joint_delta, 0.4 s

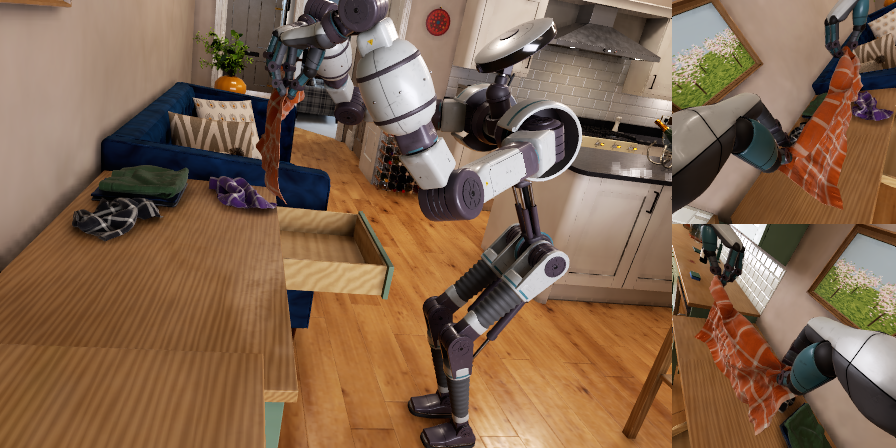R joints 108 24 -43 92 64 -82 14, 826 11 1310, 21 17 -96, 73 63 27, 0, tips 21 50 152, 25 69 153, 5 65 155. L joints 96 38 -12 83 71 -98 -17, 822 366 1309, 20 -16 -97, -75 61 -25, 0, tips 21 -46 153, 30 -63 155, 4 -58 153. Torso joints 440. Base. Camera 914 1514 1436, -20 -91 -35, -98 15 15

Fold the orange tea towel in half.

R495517510505511497487500t505533484i503479491m501487493 L499489494513496502515500t506462483i499527487m504510494 B500518500
